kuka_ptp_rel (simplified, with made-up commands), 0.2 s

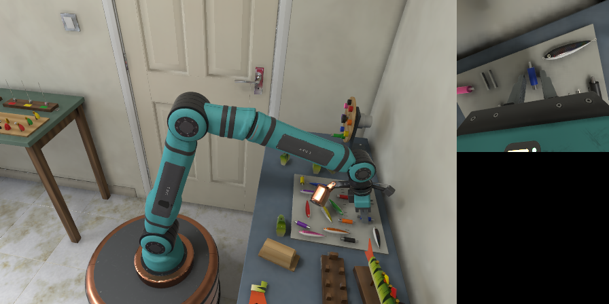R joints -8 12 99 -5 51 -164, 824 90 26, 32 -3 -95, -9 -100 0, 29. Base. Camera 518 -733 875, -18 77 -61, 97 22 0

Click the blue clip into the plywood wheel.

PTP_REL {A1 -0.04, A2 -0.01, A3 0.08, A4 -0.02, A5 -0.07, A6 0.05}
